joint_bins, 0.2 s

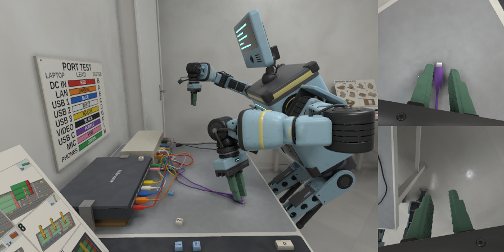R joints 147 49 -90 99 -73 102 -148, 511 -260 207, 3 2 -100, 35 -94 0, 23. L joints 149 80 -121 118 88 -103 170, 378 469 31, -23 25 -94, 72 69 1, 22. Torso joints 304. Base. Camera 513 1049 398, 2 -97 -25, -100 -2 -3

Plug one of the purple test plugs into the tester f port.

128 128 128 128 128 128 128 53 123 129 126 128 124 133 127 50 128 128 128 128
